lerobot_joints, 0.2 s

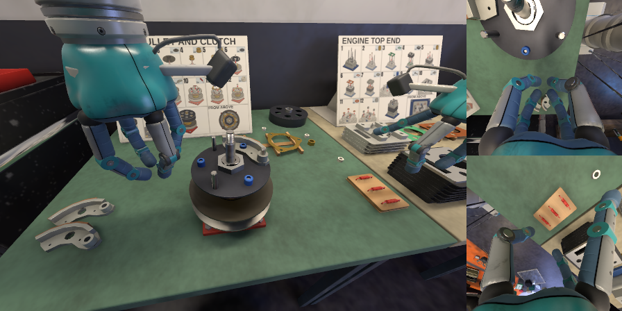R joints 86 90 -108 136 -97 61 -29, 294 -349 109, -4 1 -100, 1 -100 -1, 43, tips 0 -29 123, 94 0 110, 0 28 123, -96 0 108. L joints 114 31 -109 118 -79 52 -38, 325 59 140, 0 1 -100, -73 -68 -1, 17, tips 0 15 123, 15 0 123, 0 -16 123, -15 0 123. Torso joints 465. Base. Head -9 38. Camera 162 -13 271, 78 -13 -62, -16 -99 0
{"right_j1.pos": 86.4, "right_j2.pos": 90.2, "right_j3.pos": -107.5, "right_j4.pos": 136.2, "right_j5.pos": -96.7, "right_j6.pos": 61.2, "right_j7.pos": -28.8, "right_grip.pos": 34, "right_thumb_x.pos": 0.0, "right_thumb_y.pos": -28.6, "right_thumb_z.pos": 123.2, "right_index_x.pos": 94.1, "right_index_y.pos": 0.0, "right_index_z.pos": 110.5, "right_middle_x.pos": 0.0, "right_middle_y.pos": 28.2, "right_middle_z.pos": 123.0, "right_ring_x.pos": -96.1, "right_ring_y.pos": 0.0, "right_ring_z.pos": 108.4, "left_j1.pos": 113.6, "left_j2.pos": 31.2, "left_j3.pos": -109.2, "left_j4.pos": 117.8, "left_j5.pos": -78.6, "left_j6.pos": 52.3, "left_j7.pos": -37.9, "left_grip.pos": 14, "left_thumb_x.pos": 0.0, "left_thumb_y.pos": 15.0, "left_thumb_z.pos": 123.2, "left_index_x.pos": 15.2, "left_index_y.pos": 0.0, "left_index_z.pos": 123.0, "left_middle_x.pos": 0.0, "left_middle_y.pos": -15.5, "left_middle_z.pos": 123.2, "left_ring_x.pos": -15.2, "left_ring_y.pos": 0.0, "left_ring_z.pos": 123.3, "t1.pos": 465.1, "forward.pos": 0.0, "left.pos": 0.0, "turn_left.pos": 0.0, "pan.pos": -9.3, "tilt.pos": 38.0}

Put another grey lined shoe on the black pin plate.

{"right_j1.pos": 86.3, "right_j2.pos": 90.1, "right_j3.pos": -107.6, "right_j4.pos": 136.2, "right_j5.pos": -96.8, "right_j6.pos": 61.1, "right_j7.pos": -28.7, "right_grip.pos": 35, "right_thumb_x.pos": 0.0, "right_thumb_y.pos": -28.7, "right_thumb_z.pos": 123.1, "right_index_x.pos": 96.2, "right_index_y.pos": 0.0, "right_index_z.pos": 108.4, "right_middle_x.pos": 0.0, "right_middle_y.pos": 28.0, "right_middle_z.pos": 122.8, "right_ring_x.pos": -96.2, "right_ring_y.pos": 0.0, "right_ring_z.pos": 108.3, "left_j1.pos": 111.3, "left_j2.pos": 34.7, "left_j3.pos": -115.5, "left_j4.pos": 122.4, "left_j5.pos": -85.4, "left_j6.pos": 47.7, "left_j7.pos": -29.4, "left_grip.pos": 14, "left_thumb_x.pos": 0.0, "left_thumb_y.pos": 14.6, "left_thumb_z.pos": 123.0, "left_index_x.pos": 15.5, "left_index_y.pos": 0.0, "left_index_z.pos": 122.7, "left_middle_x.pos": 0.0, "left_middle_y.pos": -15.6, "left_middle_z.pos": 123.6, "left_ring_x.pos": -14.9, "left_ring_y.pos": 0.0, "left_ring_z.pos": 123.3, "t1.pos": 465.7, "forward.pos": 0.0, "left.pos": 0.0, "turn_left.pos": 0.0, "pan.pos": -9.3, "tilt.pos": 38.0}
